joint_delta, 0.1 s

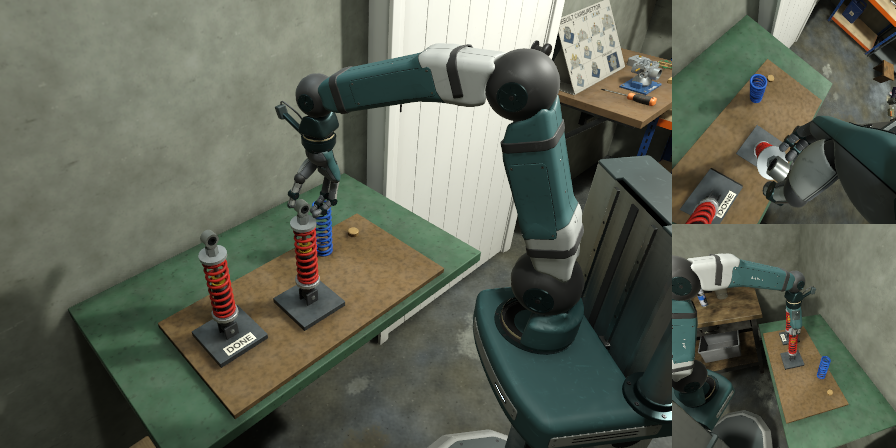R joints 38 11 99 69 116, 450 -275 297, 55 26 -80, -72 -35 -60, 47, tips 15 19 124, 21 84 125, 4 78 125. Torso joints 609. Base. Camera 477 624 928, -8 -79 -60, -99 12 -2

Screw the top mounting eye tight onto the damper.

R500500500500500494t500500500i500491500m500497500 B500500500
